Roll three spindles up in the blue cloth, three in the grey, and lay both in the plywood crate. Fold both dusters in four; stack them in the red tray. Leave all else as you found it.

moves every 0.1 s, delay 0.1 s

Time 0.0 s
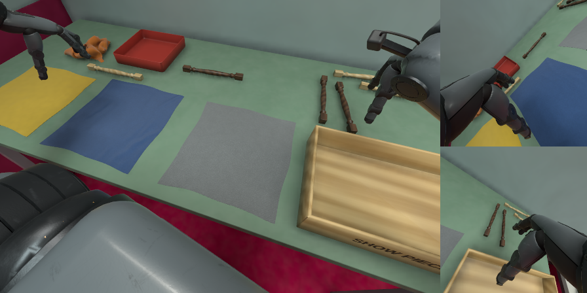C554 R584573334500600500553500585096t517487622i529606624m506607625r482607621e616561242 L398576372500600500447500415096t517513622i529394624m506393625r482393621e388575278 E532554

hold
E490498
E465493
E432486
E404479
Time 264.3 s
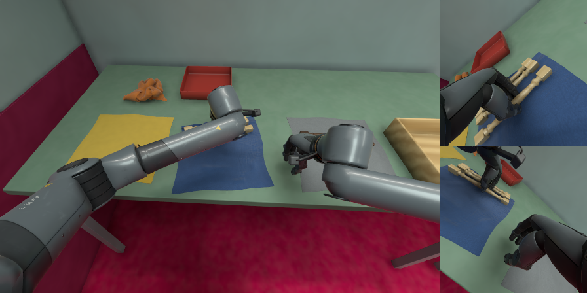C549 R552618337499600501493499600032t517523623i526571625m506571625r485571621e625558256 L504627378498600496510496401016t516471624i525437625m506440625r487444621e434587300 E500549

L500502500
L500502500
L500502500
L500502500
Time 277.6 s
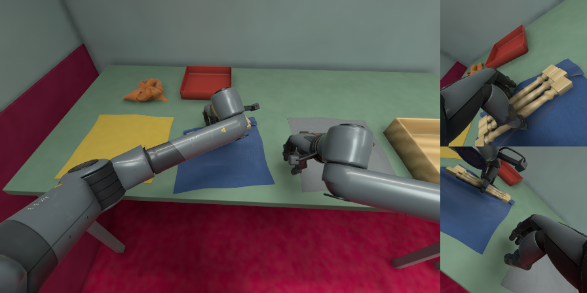C549 R552618337499600501493499600032t517523623i526571625m506571625r485571621e625558256 L499627385498600506534506406067t516501624i528407627m506429625r484420621e439588300 E500549

hold
hold
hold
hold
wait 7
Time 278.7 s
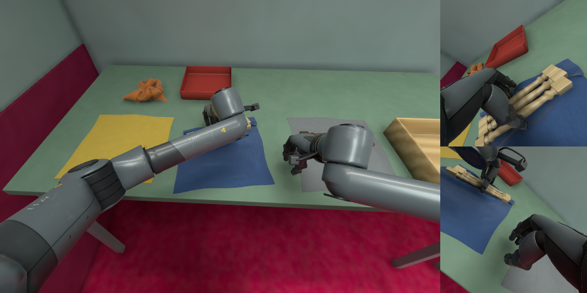C549 R552618337499600501493499600032t517523623i526571625m506571625r485571621e625558256 L499627385498600506534506406067t516501624i528407627m506429625r484420621e439588300 E500549

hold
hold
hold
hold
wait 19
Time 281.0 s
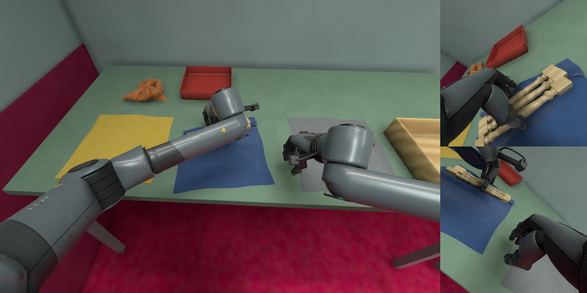C549 R552618337499600501493499600032t517523623i526571625m506571625r485571621e625558256 L499627385498600506534506406067t516501624i528406627m506429625r484420621e439588300 E500549

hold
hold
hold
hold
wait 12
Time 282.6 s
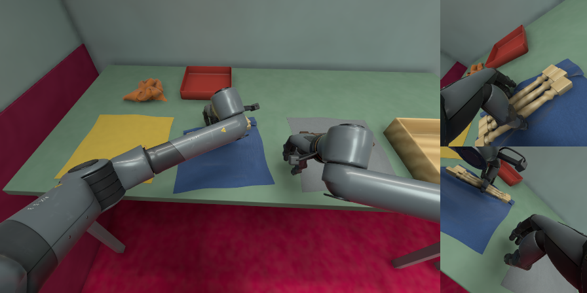C549 R552618337499600501493499600032t517523623i526571625m506571625r485571621e625558256 L499627385498600506534506406067t516501624i528406627m506429625r484420621e439588300 E500549

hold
Li500497499m500500499r500499500
Lt500498500i500498499m500490501r499493500
Lt500499499i500497498m500480500r499488500
Lt500500499i500499498m500481500r499488500
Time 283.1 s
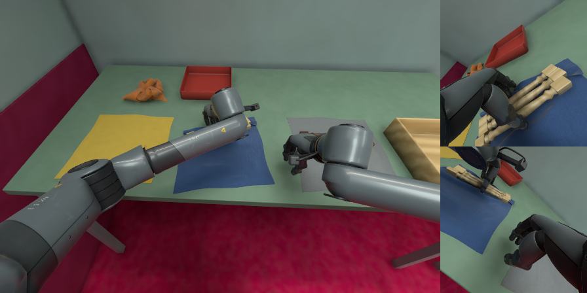C549 R552618337499600501493499600032t517523623i526571625m506571625r485571621e625558256 L499627385498600506534506406068t517500624i528407627m506423625r484416621e439588300 E500549

L500499500m500487499
hold
hold
hold
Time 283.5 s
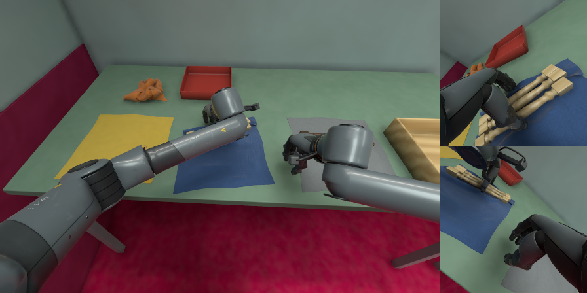C549 R552618337499600501493499600032t517523623i526571625m506571625r485571621e625558256 L499627385498600506535506406077t517500623i528406625m506407625r483406621e439588300 E500549

hold
L500500499500499500500t500496500i500502500m500503500r500503500
L501500497500498500500t500495500i500503500m500505500r500504500
L501500496499497500500i500503500m500504500r500504500
L501500496499497500500i500503500
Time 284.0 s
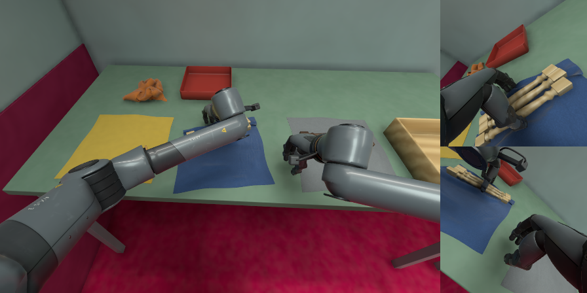C549 R552618337499600501493499600032t517523623i526571625m506571625r485571621e625558256 L499627385498600506536506407073t517498623i528408625m506409625r483409621e439588300 E500549

L501501496500497500500t500495500i500501500m500501500r500505500
L501501496500497500500t500499500i500502500r500501500
L500500497t500501500
Lr500498500
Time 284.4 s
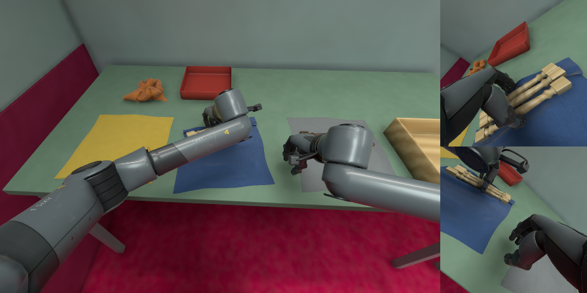C549 R552618337499600501493499600032t517523623i526571625m506571625r485571621e625558256 L500628383498600505540505409067t517494623i527410625m506411625r484413621e440589299 E500549

hold
hold
Lt500494500i500504500m500505500r500504500
hold
Lt500494500m500505500r500505500
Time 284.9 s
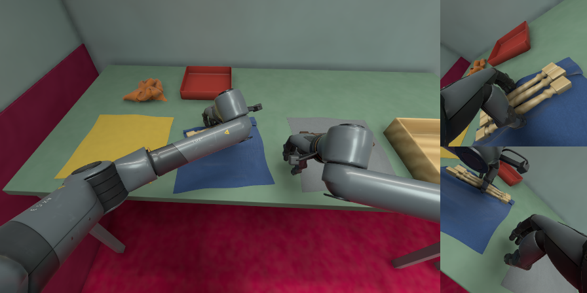C549 R552618337499600501493499600032t517523623i526571625m506571625r485571621e625558256 L500627383498600505540505409063t517493623i527413625m506414625r484413621e440589299 E500549

Lt500495500i500504500m500505500r500505500
Lt500501500m500501500r500505500
Lt500501500i500504500m500499500r500505500
Li500504500r500505500
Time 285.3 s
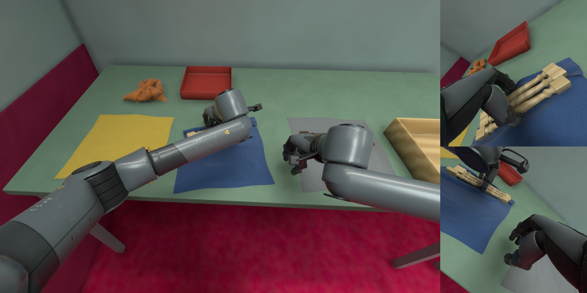C549 R552618337499600501493499600032t517523623i526571625m506571625r485571621e625558256 L500627383498600505540505409057t516490623i527417625m506417625r484419621e440589299 E500549

Li500504500r500505500
Lt500496500i500501500m500501500r500502500
Lt501491500i500503500m500503500
Lr500501499
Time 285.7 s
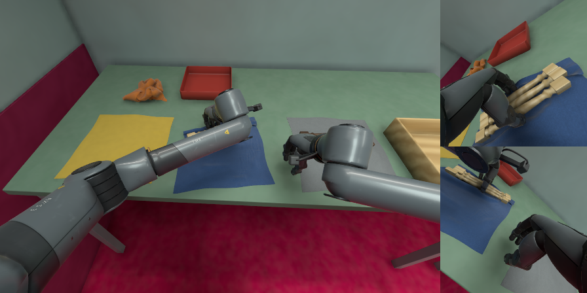C549 R552618337499600501493499600032t517523623i526571625m506571625r485571621e625558256 L500627383498600505540505409057t516491623i527419625m506416625r485422621e440589299 E500549

Lm500503500
Lt500492500
Li500504499r500501500
hold
Li500505499
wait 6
L500500500
L500498500
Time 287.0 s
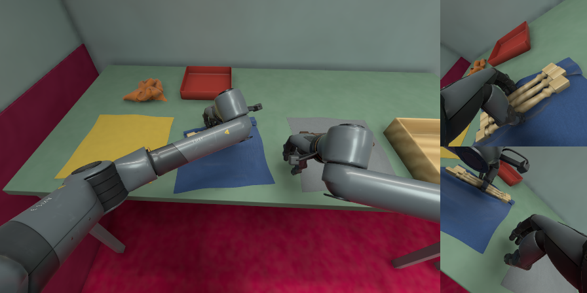C549 R552618337499600501493499600032t517523623i526571625m506571625r485571621e625558256 L500627383498600505540505409053t516489624i527420624m506418625r485421621e440589299 E500549

L500496500
L500496501
L500495501t501493499i500504500m500503499
L500495500t501493499i500504500
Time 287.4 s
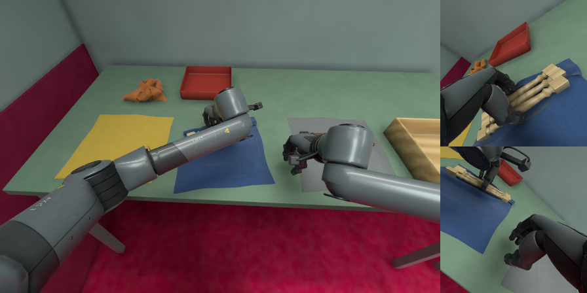C549 R552618337499600501493499600032t517523623i526571625m506571625r485571621e625558256 L500626383498600505540505409050t516486624i526421624m506419625r485422621e440588300 E500549

Lt501494499i500503500m500504499
Lt500495500i500503500m500504500r500501500
Lt500502501i500500501m500500501
Lt499498501i500504501m500504501r500505500
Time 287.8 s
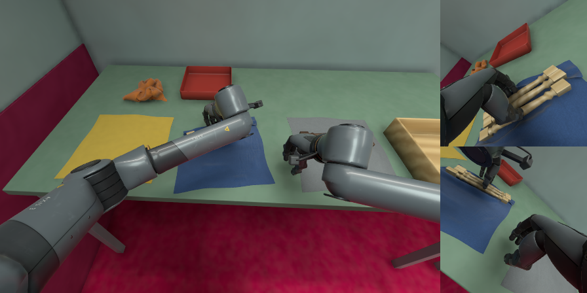C549 R552618337499600501493499600032t517523623i526571625m506571625r485571621e625558256 L500625383498600505540505409038t517479623i526426624m506423624r485422621e440588300 E500549

Lt500497500i500504500m500504500
Lt500496500i499506500m500505500r500505500
Lt500496500i499506500m500505500r500505500
Lt500496500i499506500m500505500r500505500
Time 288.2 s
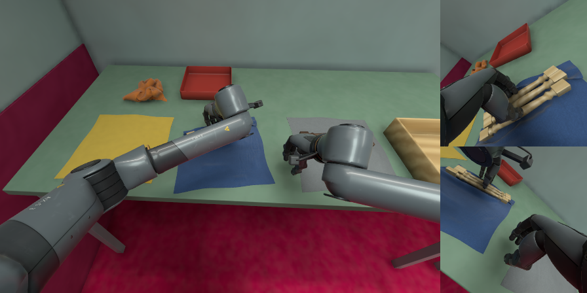C549 R552618337499600501493499600032t517523623i526571625m506571625r485571621e625558256 L500625383498600505540505409032t517477624i526430625m506427625r485427621e440588300 E500549

Lt500501500i499507499m500505500r500505500
Li499508499m500505500r500505500
Lm500505500r500505500
Li499506500m500505500r500505500
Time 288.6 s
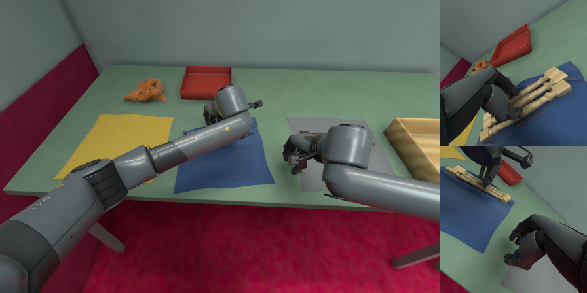C549 R552618337499600501493499600032t517523623i526571625m506571625r485571621e625558256 L500624383498600505541505409026t517477624i525436625m506432625r486434621e440588300 E500549

Li499506500m500505500r500505500
Li500505500m500505500r500505500
Li499506500m500506500r500505500
Li499506500m500506500r500505500
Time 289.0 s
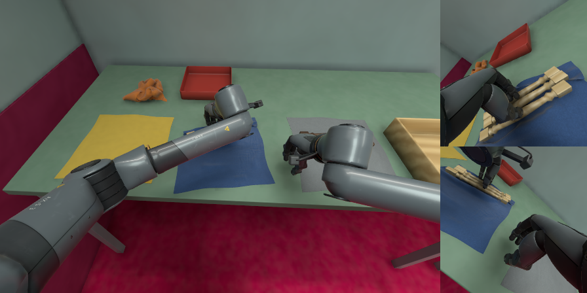C549 R552618337499600501493499600032t517523623i526571625m506571625r485571621e625558256 L500624383498600505540505409020t517477624i524443625m506439625r486440621e440588300 E500549

Lm500506500r500505500
Lm500506500r500505500
Lt500494499i500503498m500501499r501508500
Lt500490498i500504498
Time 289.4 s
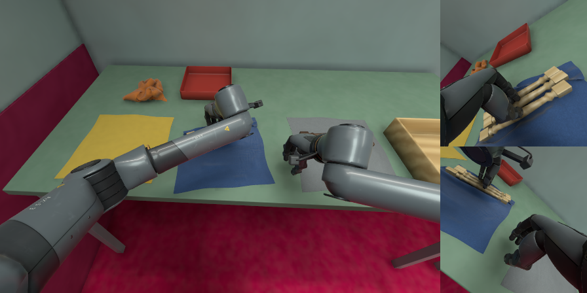C549 R552618337499600501493499600032t517523623i526571625m506571625r485571621e625558256 L500625383498600505540505409013t517477624i524449625m506446625r487446621e440588300 E500549

Li500503499m500499499
Lt501493499
hold
hold
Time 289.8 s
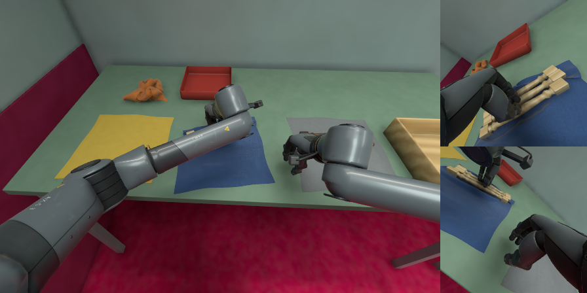C549 R552618337499600501493499600032t517523623i526571625m506571625r485571621e625558256 L500625383498600505540505409004t517470622i524453624m506445624r487453621e440588300 E500549

Lt500499500
hold
hold
hold
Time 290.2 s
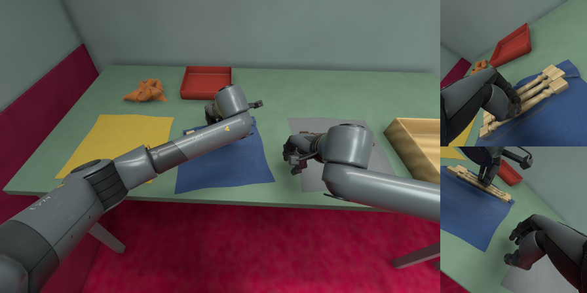C549 R552618337499600501493499600032t517523623i526571625m506571625r485571621e625558256 L500625383498600505540505409003t517469622i523453624m506446624r487453621e440588300 E500549

hold
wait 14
L500498500
L500497500
L500496500t500496500m500503500r500496500
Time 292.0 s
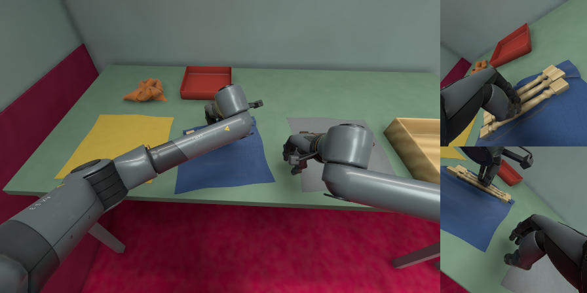C549 R552618337499600501493499600032t517523623i526571625m506571625r485571621e625558256 L500624383498600505540505409003t517469622i523453624m506446624r487453621e440588300 E500549

L500495500t500495499
L499496502499502500500t500498501i500496501m500503501
L498498503498503499500t500498501
L498499502498502499500t500498501
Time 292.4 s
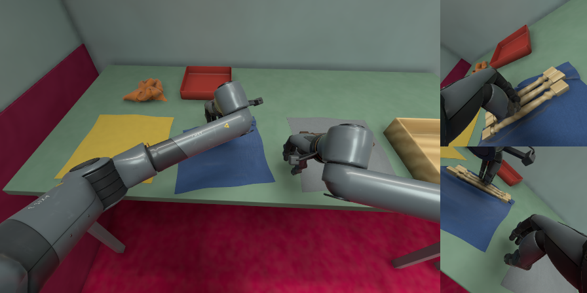C549 R552618337499600501493499600032t517523623i526571625m506571625r485571621e625558256 L500623383498600504539504408000t517466623i524451624m506449625r487449621e440587300 E500549

Lt500496501
Lt500495500
Lt500495500
Lt500497500m500499500r500499500
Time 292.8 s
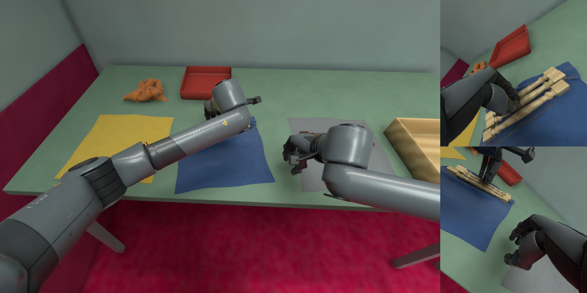C549 R552618337499600501493499600032t517523623i526571625m506571625r485571621e625558256 L499622383499600502538502407000t517462624i524449625m506449625r487449621e439587300 E500549

Lt500507502i501491502m500490502r499490502
Lt500524501i502476502m500473502r498478502
Lt500535499i503468500m500464500r497468500
Lt500529498i503470498m500475498r498476499
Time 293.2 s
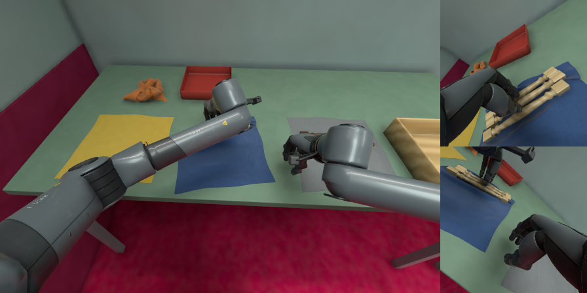C549 R552618337499600501493499600032t517523623i526571625m506571625r485571621e625558256 L499622383499600502538503407027t517475626i525433627m506431627r486433623e439587300 E500549

Lm500484498
Lr499490499
hold
hold
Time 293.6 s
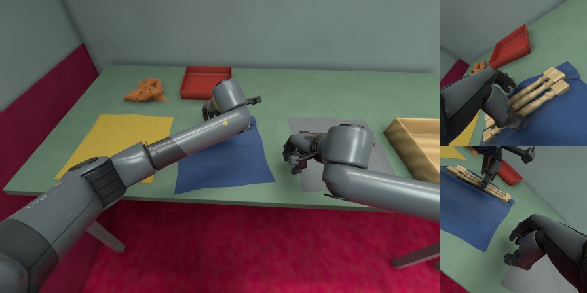C549 R552618337499600501493499600032t517523623i526571625m506571625r485571621e625558256 L499622383499600502538503407072t517498624i528409625m506409625r484411622e439587300 E500549

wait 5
L500501500
L500502500
L500503500
L500504500
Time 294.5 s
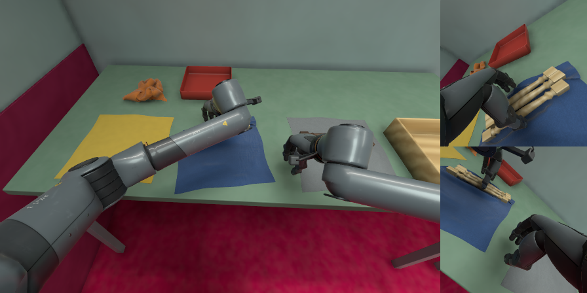C549 R552618337499600501493499600032t517523623i526571625m506571625r485571621e625558256 L499623383499600502538503407073t517498623i528408625m506409625r483408621e439587300 E500549

L500504500
L500503500
L500503500
L500504499
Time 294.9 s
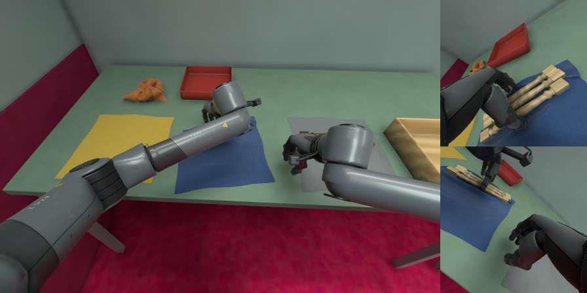C549 R552618337499600501493499600032t517523623i526571625m506571625r485571621e625558256 L499624383499600502538502407073t517498623i528408625m506408625r483408621e440587300 E500549

L500504499
L500503500
L500503500
L500503500
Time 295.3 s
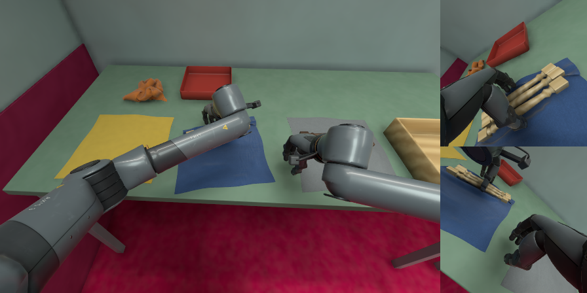C549 R552618337499600501493499600032t517523623i526571625m506571625r485571621e625558256 L499626383499600502538502407073t517498623i528408625m506408625r483408621e440588300 E500549

L500503500
L499504500
L499504500
L500504500
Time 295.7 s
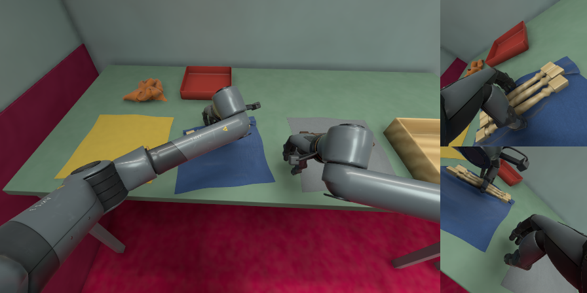C549 R552618337499600501493499600032t517523623i526571625m506571625r485571621e625558256 L499628383499600502538502407073t517498623i528408625m506408625r483408621e440589299 E500549

hold
hold
hold
Lt500494500i499505500m500505499r500504500
hold
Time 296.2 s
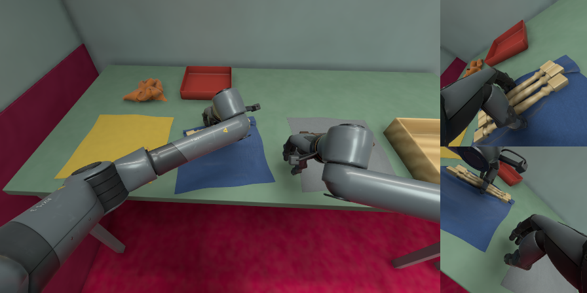C549 R552618337499600501493499600032t517523623i526571625m506571625r485571621e625558256 L499629383499600502538503407073t517498623i528408625m506408625r483408621e440589299 E500549

Lt500494500i499505500m500505500r500504500
Lt500495500i499505500m500505500r500504500
Lt500495500i500505500m500505500r500505500
Lt500495500i500505500m500505500r500505500
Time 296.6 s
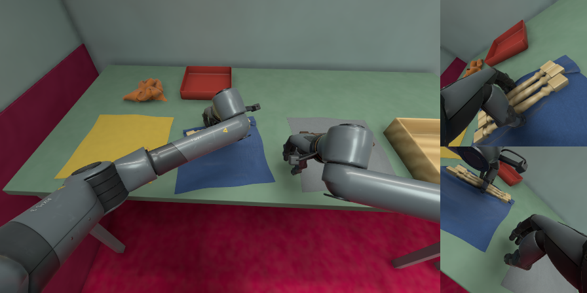C549 R552618337499600501493499600032t517523623i526571625m506571625r485571621e625558256 L499629383499600502538503407061t517492623i527414625m506414624r484413621e440589299 E500549

Lt500499500i500501500m500500501r500505500
Lt500494500i500503500m500501500r500506500
Lt501489500i500506500m500503500r500501500
Lt501485499i499508500m500504499r500502500
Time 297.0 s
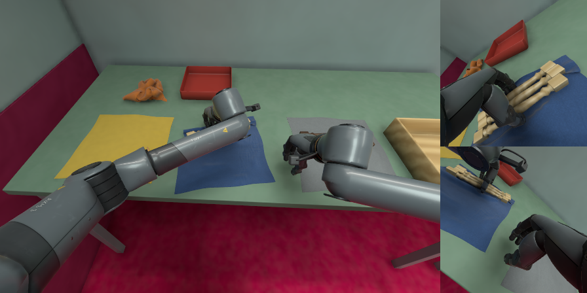C549 R552618337499600501493499600032t517523623i526571625m506571625r485571621e625558256 L499629383499600502538503407058t517491624i527416625m506416625r484418621e440589299 E500549

Lm500504499
Li499508499m500504499
hold
Lt501486499
Lm500504500
hold
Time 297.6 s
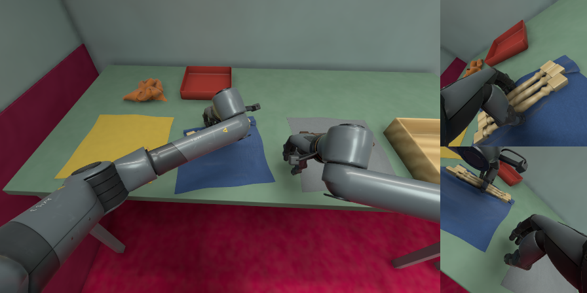C549 R552618337499600501493499600032t517523623i526571625m506571625r485571621e625558256 L499629383499600502538502407055t517489624i527418624m506418625r484418621e440589299 E500549

L500501500
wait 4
L500500500
L500499500
L500498500
L500496500
L500495500
L500495500
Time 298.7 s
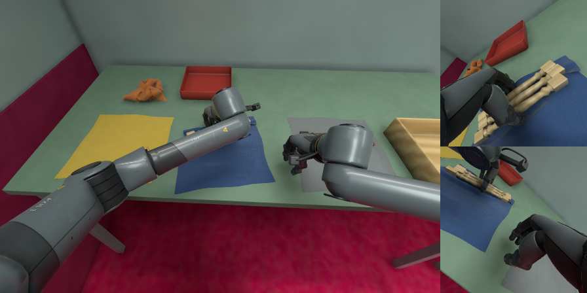C549 R552618337499600501493499600032t517523623i526571625m506571625r485571621e625558256 L499628383499600502538502407055t517489624i527418624m506418625r484418621e440589299 E500549

L499495500
L499494500t501485499i499508500m500505499
L500496500
hold
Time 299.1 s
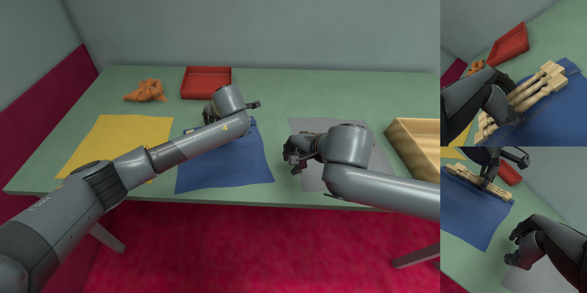C549 R552618337499600501493499600032t517523623i526571625m506571625r485571621e625558256 L499626383499600502538502407055t517489624i527418625m506418625r484418621e440588300 E500549

hold
Lm500504499
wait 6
L499498501
L499496502
L497493505500501500500
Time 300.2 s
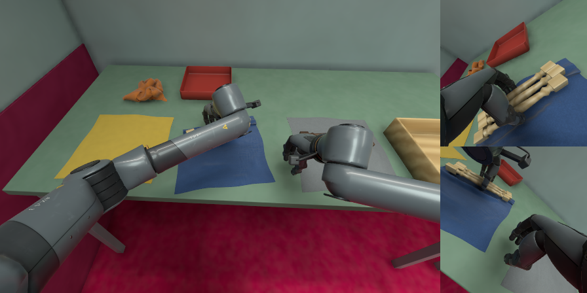C549 R552618337499600501493499600032t517523623i526571625m506571625r485571621e625558256 L499626383499600502538502407055t517489624i527418625m506418625r484418621e440588300 E500549

L496492508500503500500
L494493512500505500500
L492494515500506500500
L491495517500506500500
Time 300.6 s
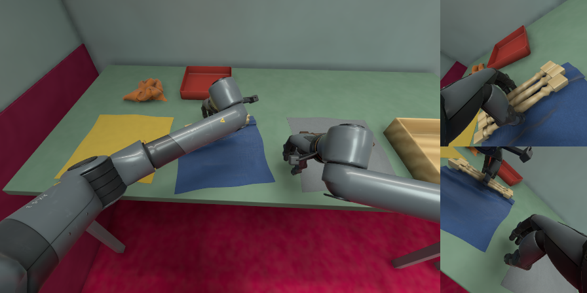C549 R552618337499600501493499600032t517523623i526571625m506571625r485571621e625558256 L498623387499600502534502406055t517489624i527418625m506418625r484418621e439586301 E500549

L491497518500507499500
L490498519500508499500
L490499519500507500500
L490499519500507500500
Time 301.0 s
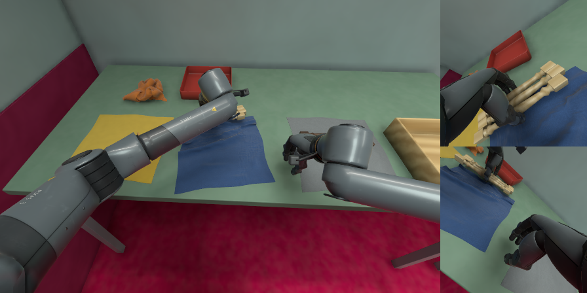C549 R552618337499600501493499600032t517523623i526571625m506571625r485571621e625558256 L494622395500600502523502403055t517489624i527418625m506418625r484418621e438583302 E500549

L491499518501508500500
L490500518501508500500
L490501518500508499500
L490502518500507499500
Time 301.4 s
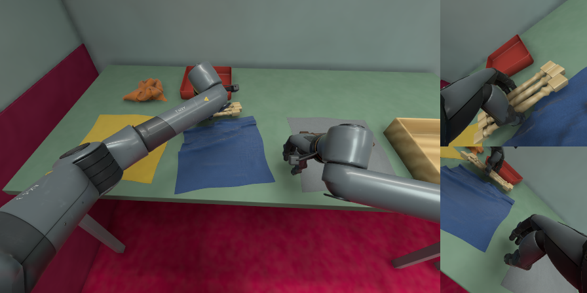C549 R552618337499600501493499600032t517523623i526571625m506571625r485571621e625558256 L489622403499600502512502401055t517489624i527418625m506418625r484418621e438580304 E500549

L490502518501507500500
L491503517501507500500
L492505515500506500500
L494506512500505500500
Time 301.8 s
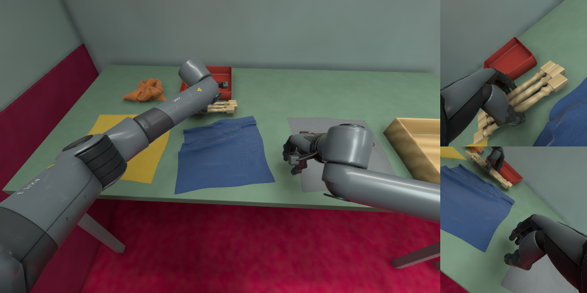C549 R552618337499600501493499600032t517523623i526571625m506571625r485571621e625558256 L485623411500600501501501400055t517489624i527418625m506418625r484418621e441576306 E500549

L496507508500504500500
L497506504
L499504501
L499502500
